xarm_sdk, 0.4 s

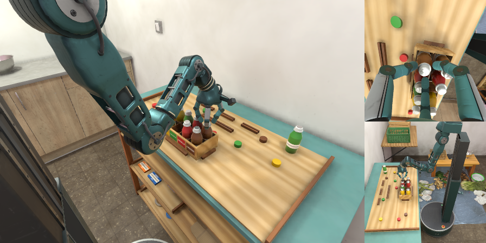R 457 110 140, -2 1 -100, -97 22 3, 38, tips 0 -27 152, 24 14 152, -24 14 152. Base. Camera 51 -372 577, 42 70 -57, 84 -54 -4
arm.set_servo_cartesian([457.5, 109.7, 139.9, 178.5, 0.0, -102.9])
arm.set_gripper_position(219)
arm.move_thumb(0.0, -27.3, 152.2)
arm.move_index(23.5, 13.6, 152.4)
arm.move_middle(-23.7, 13.7, 152.4)
base.move(0.0, 0.0, 0.0)

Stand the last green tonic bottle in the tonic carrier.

arm.set_servo_cartesian([465.6, 107.4, 152.6, 178.5, 0.0, -102.9])
arm.set_gripper_position(220)
arm.move_thumb(0.0, -27.8, 152.2)
arm.move_index(23.6, 13.6, 152.4)
arm.move_middle(-23.6, 14.2, 152.3)
base.move(-0.2, 0.0, 0.0)
